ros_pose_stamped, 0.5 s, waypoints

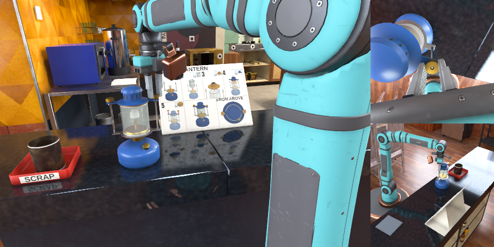R 625 -32 1033, 0 0 -100, 14 -99 0, 23. Camera -83 282 1224, 80 -48 -36, -53 -85 -3
pose: {position: {x: 0.6252, y: -0.0325, z: 1.0329}, orientation: {x: 0.998, y: 0.070, z: 0.001, w: 0.001}}
gripper: {position: 0.0227}

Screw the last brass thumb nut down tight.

pose: {position: {x: 0.6248, y: -0.0324, z: 1.0327}, orientation: {x: 0.998, y: 0.067, z: 0.000, w: 0.001}}
gripper: {position: 0.0337}
